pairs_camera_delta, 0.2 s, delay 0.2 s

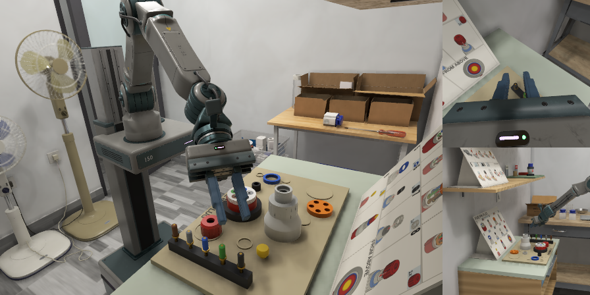R 18 102 417, 22 83 -50, -97 13 -21, 26. Camera 394, -6 -92 -38

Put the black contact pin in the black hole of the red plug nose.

position x=+9 y=+12 z=-4 rotation rx=-0.4 ry=-2.2 rz=-1.6
